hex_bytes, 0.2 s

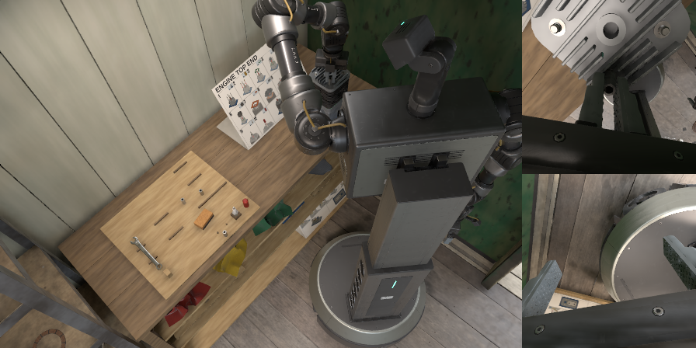R 631 1796 773, 0 100 0, -19 0 -98, 110. L 145 1220 1137, 0 100 0, 97 0 -22, 12. Base. Camera 2332, -8 85 52, 100 9 0

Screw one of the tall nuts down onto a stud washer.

800800800800800800000803803804800801D84FF9800800800
